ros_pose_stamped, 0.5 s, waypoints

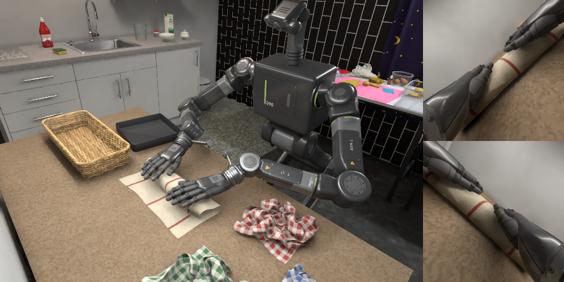R 599 -85 -11, 45 15 -88, 84 26 48, 28, tips 55 104 73, 26 141 100, 4 153 102, -17 145 98, -40 123 85. L 598 72 -13, 46 -15 -88, -84 26 -48, 28, tips 56 -105 73, 27 -143 96, 4 -153 102, -18 -145 98, -40 -123 85. Base. Camera 1006 583 603, -59 -64 -50, -75 66 4
right_pose: {position: {x: 0.5988, y: -0.0853, z: -0.0109}, orientation: {x: 0.575, y: 0.780, z: 0.200, w: 0.144}}
right_gripper: {position: 0.0279}
right_thumb: {thumb_x: 0.0554, thumb_y: 0.1043, thumb_z: 0.0727}
right_index: {index_x: 0.0263, index_y: 0.1412, index_z: 0.0999}
right_middle: {middle_x: 0.0044, middle_y: 0.1531, middle_z: 0.1016}
right_ring: {ring_x: -0.0174, ring_y: 0.1446, ring_z: 0.0977}
right_little: {little_x: -0.0396, little_y: 0.1228, little_z: 0.0852}
left_pose: {position: {x: 0.5983, y: 0.0716, z: -0.0130}, orientation: {x: -0.575, y: 0.780, z: -0.201, w: 0.144}}
left_gripper: {position: 0.0284}
left_thumb: {thumb_x: 0.0557, thumb_y: -0.1048, thumb_z: 0.0729}
left_index: {index_x: 0.0267, index_y: -0.1432, index_z: 0.0963}
left_middle: {middle_x: 0.0044, middle_y: -0.1532, middle_z: 0.1016}
left_ring: {ring_x: -0.0179, ring_y: -0.1447, ring_z: 0.0977}
left_little: {little_x: -0.0396, little_y: -0.1227, little_z: 0.0854}
base: {forward: 0.0000, left: 0.0000, turn_left: 0.000}

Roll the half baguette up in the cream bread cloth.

right_pose: {position: {x: 0.6174, y: -0.0860, z: -0.0128}, orientation: {x: 0.577, y: 0.781, z: 0.193, w: 0.144}}
right_gripper: {position: 0.0286}
right_thumb: {thumb_x: 0.0543, thumb_y: 0.1039, thumb_z: 0.0757}
right_index: {index_x: 0.0271, index_y: 0.1435, index_z: 0.0964}
right_ring: {ring_x: -0.0173, ring_y: 0.1446, ring_z: 0.0976}
left_pose: {position: {x: 0.6181, y: 0.0725, z: -0.0145}, orientation: {x: -0.576, y: 0.781, z: -0.196, w: 0.144}}
left_gripper: {position: 0.0304}
left_thumb: {thumb_x: 0.0557, thumb_y: -0.1028, thumb_z: 0.0759}
left_index: {index_x: 0.0268, index_y: -0.1431, index_z: 0.0967}
left_middle: {middle_x: 0.0045, middle_y: -0.1532, middle_z: 0.1016}
left_ring: {ring_x: -0.0179, ring_y: -0.1448, ring_z: 0.0976}
left_little: {little_x: -0.0398, little_y: -0.1230, little_z: 0.0846}
base: {forward: 0.0000, left: 0.0002, turn_left: 0.000}
